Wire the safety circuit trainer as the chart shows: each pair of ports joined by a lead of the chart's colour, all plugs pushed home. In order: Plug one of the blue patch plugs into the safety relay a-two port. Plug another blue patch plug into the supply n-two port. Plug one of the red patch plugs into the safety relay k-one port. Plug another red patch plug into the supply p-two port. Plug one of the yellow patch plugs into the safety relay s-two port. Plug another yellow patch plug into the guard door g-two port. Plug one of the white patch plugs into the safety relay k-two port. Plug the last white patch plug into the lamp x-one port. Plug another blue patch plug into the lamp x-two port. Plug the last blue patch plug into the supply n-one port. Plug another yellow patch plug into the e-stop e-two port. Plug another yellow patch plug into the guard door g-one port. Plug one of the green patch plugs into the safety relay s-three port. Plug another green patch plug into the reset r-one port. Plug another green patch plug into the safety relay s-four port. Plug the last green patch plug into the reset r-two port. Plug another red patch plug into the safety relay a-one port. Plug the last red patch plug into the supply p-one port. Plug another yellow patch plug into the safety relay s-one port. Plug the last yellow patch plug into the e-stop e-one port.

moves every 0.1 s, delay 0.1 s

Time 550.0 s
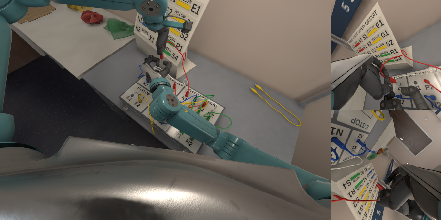C564 R497572341546506589411500546009t517529606i517565608m507543574e556598263 L495570351491600497485496401000t518464606i521447609m506455563e423513315

R534507489490517506500e497504492
R536509494491517507500e496505490
R536510496491517508500e501502497
R536510497492517508500e506499504
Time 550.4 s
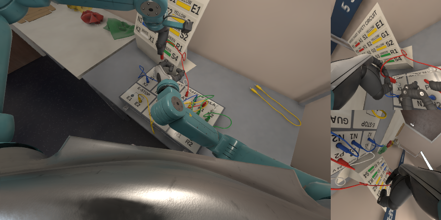C564 R509575336561520577422500563009t517529606i517565608m507543574e555600260 L495570351491600497485496401000t518464606i521447609m506455563e423513316

R536509499492516508500e506499502
R536510500493516509500e502501497
R535511500493516509500e500502496 L500501500
R535511501494516509500 L502511499501500499500
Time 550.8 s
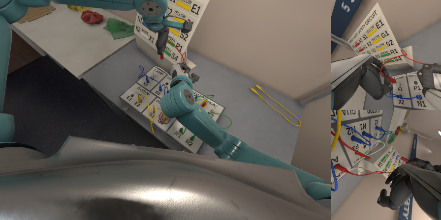C564 R525580334574536557439500579009t517529606i517565608m507543574e557600260 L495570351491600497485496401000t518464606i521447609m506455563e423513315

R535511502495516510500 L505523499501501499500
R535511502495516510500 L508535499501502499500
R535511502496516510500 L509543499502502499500e509522506
R536511503496516511500 L508546499503502499500e509522505
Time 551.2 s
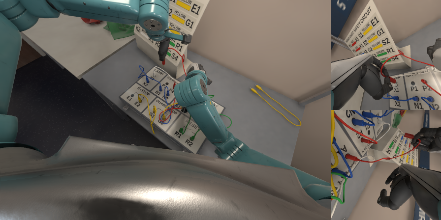C564 R543586333578553532462500592009t517529606i517565608m507543574e558601259 L497578350492600499484497401000t518464606i521447609m506455563e424518317

R536511503497516511500 L507545499503502499500e509524504
R535511503498516511500 L506539499502502499500e508523503
R535512503498516511500 L504533499502502499500e506520502
R535512504499516511500 L502522500
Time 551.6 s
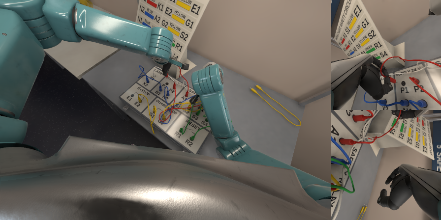C564 R558591334573567511485500599009t517529606i517565608m507543574e559601259 L500597350493600502481501402000t518464606i521447609m506455563e428528319

R535511504500516511500 L501513500
R535512503501515511500 L500507499
R536512504501515511500
R536512504502516511500
